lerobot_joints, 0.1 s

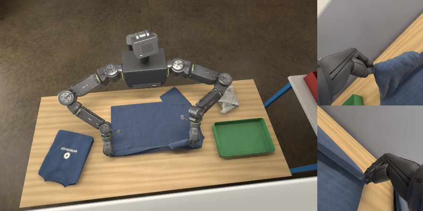R joints 83 69 -113 120 11 -49 91, 515 -279 60, 26 0 -97, 97 -2 26, 0, tips 11 33 105, 19 42 105, 5 43 106, -11 38 102, -23 40 92. L joints 75 70 -76 125 47 -60 55, 522 238 196, 21 -3 -98, -97 15 -21, 0, tips 11 -36 104, 19 -44 106, 3 -37 104, -11 -38 102, -24 -40 92. Torso joints 704. Base. Camera 798 -9 1320, -44 6 -90, 12 99 1
{"right_j1.pos": 82.6, "right_j2.pos": 69.1, "right_j3.pos": -113.4, "right_j4.pos": 119.7, "right_j5.pos": 11.2, "right_j6.pos": -49.0, "right_j7.pos": 91.3, "right_grip.pos": 0, "right_thumb_x.pos": 10.6, "right_thumb_y.pos": 32.6, "right_thumb_z.pos": 104.8, "right_index_x.pos": 18.8, "right_index_y.pos": 41.8, "right_index_z.pos": 105.4, "right_middle_x.pos": 4.7, "right_middle_y.pos": 43.3, "right_middle_z.pos": 106.2, "right_ring_x.pos": -10.6, "right_ring_y.pos": 38.3, "right_ring_z.pos": 102.0, "right_little_x.pos": -22.8, "right_little_y.pos": 40.1, "right_little_z.pos": 91.6, "left_j1.pos": 74.7, "left_j2.pos": 70.2, "left_j3.pos": -75.6, "left_j4.pos": 125.1, "left_j5.pos": 47.5, "left_j6.pos": -60.1, "left_j7.pos": 55.0, "left_grip.pos": 0, "left_thumb_x.pos": 11.1, "left_thumb_y.pos": -36.1, "left_thumb_z.pos": 103.7, "left_index_x.pos": 18.6, "left_index_y.pos": -43.7, "left_index_z.pos": 106.0, "left_middle_x.pos": 3.4, "left_middle_y.pos": -36.9, "left_middle_z.pos": 103.5, "left_ring_x.pos": -10.6, "left_ring_y.pos": -38.2, "left_ring_z.pos": 102.2, "left_little_x.pos": -23.5, "left_little_y.pos": -39.8, "left_little_z.pos": 91.7, "t1.pos": 704.2, "forward.pos": 0.0, "left.pos": 0.0, "turn_left.pos": 0.0}

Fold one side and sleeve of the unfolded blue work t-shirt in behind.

{"right_j1.pos": 82.6, "right_j2.pos": 69.2, "right_j3.pos": -113.4, "right_j4.pos": 119.7, "right_j5.pos": 11.2, "right_j6.pos": -49.0, "right_j7.pos": 91.3, "right_grip.pos": 0, "right_thumb_x.pos": 18.3, "right_thumb_y.pos": 72.4, "right_thumb_z.pos": 79.6, "right_index_x.pos": 14.4, "right_index_y.pos": 19.3, "right_index_z.pos": 93.0, "right_middle_x.pos": 4.0, "right_middle_y.pos": 30.2, "right_middle_z.pos": 99.1, "right_ring_x.pos": -10.6, "right_ring_y.pos": 38.3, "right_ring_z.pos": 101.8, "right_little_x.pos": -23.1, "right_little_y.pos": 40.3, "right_little_z.pos": 91.6, "left_j1.pos": 74.8, "left_j2.pos": 70.2, "left_j3.pos": -75.6, "left_j4.pos": 125.2, "left_j5.pos": 47.6, "left_j6.pos": -60.2, "left_j7.pos": 55.0, "left_grip.pos": 0, "left_thumb_x.pos": 18.8, "left_thumb_y.pos": -71.1, "left_thumb_z.pos": 80.3, "left_index_x.pos": 14.9, "left_index_y.pos": -18.7, "left_index_z.pos": 92.7, "left_middle_x.pos": 4.5, "left_middle_y.pos": -30.1, "left_middle_z.pos": 99.2, "left_ring_x.pos": -10.6, "left_ring_y.pos": -38.4, "left_ring_z.pos": 102.3, "left_little_x.pos": -23.4, "left_little_y.pos": -39.7, "left_little_z.pos": 91.7, "t1.pos": 704.2, "forward.pos": 0.2, "left.pos": 0.0, "turn_left.pos": 0.0}
